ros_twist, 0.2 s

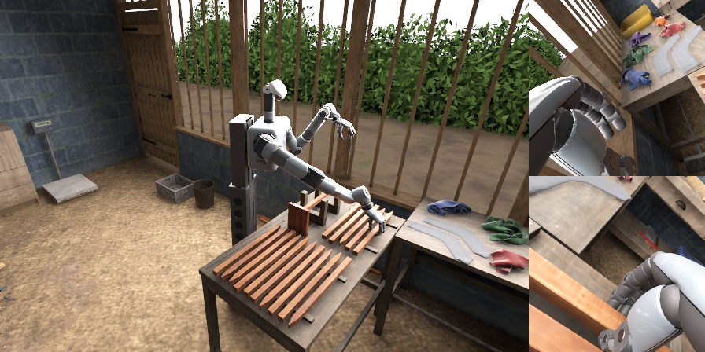R 687 -150 839, 0 -1 -100, 90 -44 0, 22, tips 17 25 124, 25 63 125, 6 64 125, -14 63 121. L 479 377 1169, 19 -4 -98, -96 18 -20, 32, tips 17 -23 123, 26 -71 125, 6 -71 124, -15 -72 121. Base. Camera 460 -1590 1815, -24 87 -44, 96 27 0

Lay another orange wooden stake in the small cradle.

right_twist: {linear: {x: 0.000, y: 0.000, z: 0.000}, angular: {x: 0.00, y: 0.00, z: 0.00}}
right_gripper: {position: 0.004}
right_thumb: {thumb_x: 0.020, thumb_y: 0.109, thumb_z: -0.061}
right_index: {index_x: -0.005, index_y: -0.063, index_z: -0.026}
right_middle: {middle_x: 0.000, middle_y: -0.031, middle_z: -0.012}
right_ring: {ring_x: 0.000, ring_y: -0.019, ring_z: -0.005}
left_twist: {linear: {x: 0.000, y: 0.000, z: 0.000}, angular: {x: 0.00, y: 0.00, z: 0.00}}
left_gripper: {position: 0.032}
left_thumb: {thumb_x: 0.000, thumb_y: 0.000, thumb_z: 0.000}
left_index: {index_x: 0.000, index_y: 0.000, index_z: 0.000}
left_middle: {middle_x: 0.000, middle_y: 0.000, middle_z: 0.000}
left_ring: {ring_x: 0.000, ring_y: 0.000, ring_z: 0.000}
cmd_vel: {linear: {x: 0.000, y: 0.000}, angular: {z: 0.00}}
